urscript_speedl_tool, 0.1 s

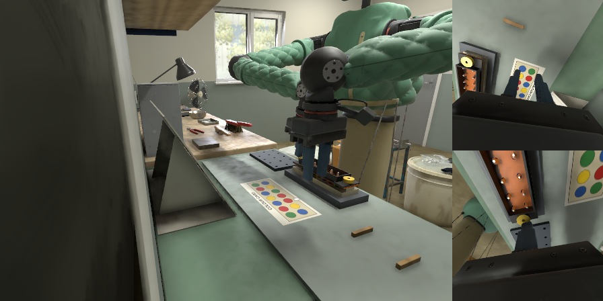R 236 245 739, -7 98 18, -93 0 -36, 0. L 187 202 470, 0 100 0, -89 0 -45, 31. Base. Camera 1193, -1 30 95, 100 3 0

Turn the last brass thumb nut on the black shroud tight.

speedl(in_tool([0.033, -0.044, -0.010, 0.00, 0.00, 0.00]), a=5) # right
rq_move(254) # right
speedl(in_tool([-0.005, -0.003, -0.005, 0.00, 0.00, 0.00]), a=5) # left
rq_move(184) # left
set_base([0.004, 0.000, -0.01])
